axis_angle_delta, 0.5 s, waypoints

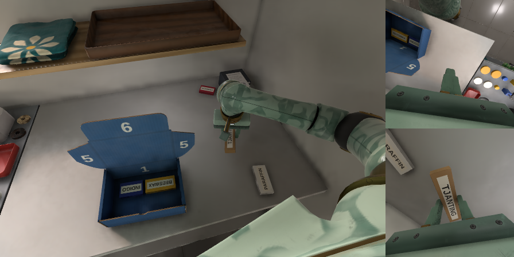R 431 -347 82, 5 -18 -98, 58 81 -11, 36. L 452 284 255, 4 -15 -99, 13 98 -15, 0. Base. Camera 135 -36 623, 55 -29 -78, -47 -88 0

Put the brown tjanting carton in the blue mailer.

right position: -7.4 9.6 2.0; rotation: 0.06 0.18 0.98 34.6; gripper: 3.2
left position: 0.0 0.0 0.0; rotation: -0.51 -0.43 -0.74 0.4; gripper: 0.0
base: 0.0 0.0 0.0
